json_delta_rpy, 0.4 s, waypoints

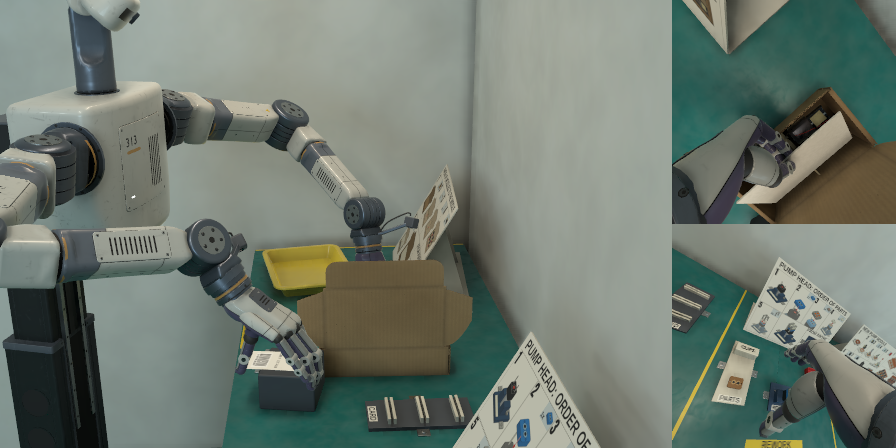R 479 -300 243, 0 0 -100, 100 0 0, 96, tips 15 -12 123, 21 106 124, 4 106 125, -13 107 122, -28 104 102. L 523 266 95, 22 -79 -57, 0 -58 81, 1, tips 16 -36 124, 22 -53 126, 4 -51 126, -12 -48 122, -27 -49 109. Base. Camera 859 -1380 846, -24 92 -31, 97 25 -2

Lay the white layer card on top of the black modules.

{"right": {"thumb": {"thumb_x": -0.1, "thumb_y": 0.1, "thumb_z": 0.0}}, "left": {"position": {"x": 0.0, "y": 0.0, "z": 0.1}, "grip": 0.16, "thumb": {"thumb_x": -1.2, "thumb_y": 4.1, "thumb_z": -0.1}, "index": {"index_x": -0.1, "index_y": -8.6, "index_z": 0.0}, "middle": {"middle_x": -0.1, "middle_y": -10.6, "middle_z": -0.1}, "ring": {"ring_x": 0.0, "ring_y": -11.7, "ring_z": -0.1}, "little": {"little_x": 0.0, "little_y": -13.7, "little_z": 0.0}}}
